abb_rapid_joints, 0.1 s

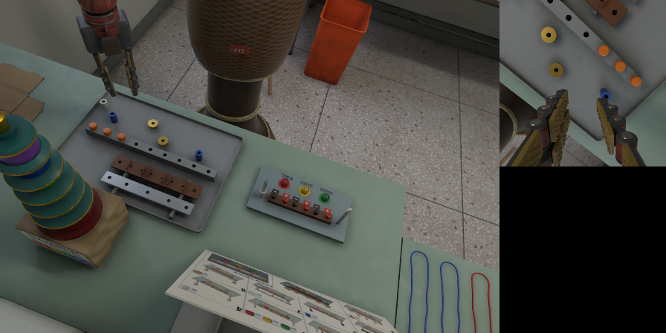R joints 33 16 41 95 1 28 -62, 456 -267 144, 0 1 -100, 48 -88 -1, 34. Torso joints 340. Base. Camera 1016 -1 743, -53 8 -84, -6 99 13
MoveAbsJ [32.5,16.2,41.1,95.3,1.0,27.7,-61.9], vmax, fine, tool0;
g_MoveTo 34.5;
Set_torso [339.8];
Set_base [0.0,0.0,0.0];

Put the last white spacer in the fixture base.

MoveAbsJ [38.0,19.0,41.3,93.1,0.1,26.8,-61.3], vmax, fine, tool0;
